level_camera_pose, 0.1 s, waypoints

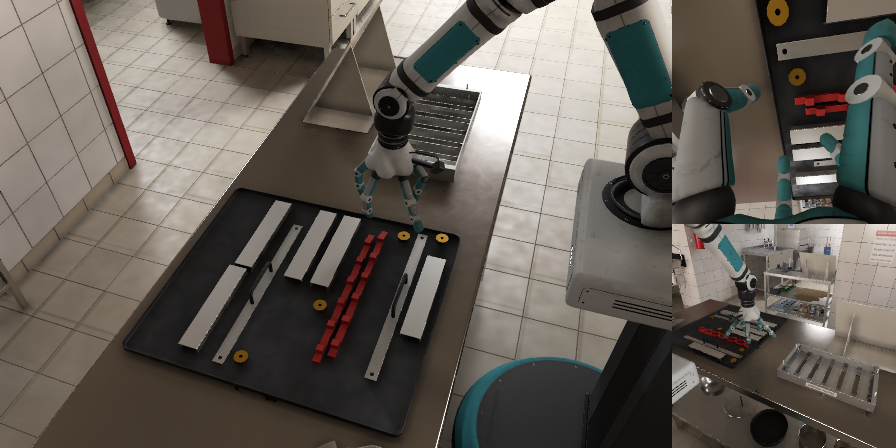R 80 840 954, -3 100 0, -99 -3 -15, 100, tips 0 -56 147, 110 -36 132, 34 47 147, -35 49 147, -112 -36 129. Base. Camera 933, -3 69 72, 100 4 0
R520710488497600500401497485100t500500500i500500500m500500500r500500500l500500500 B500500500

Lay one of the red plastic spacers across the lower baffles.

R509711457494600502404494526079t500512500i502500498m494491500r507491500
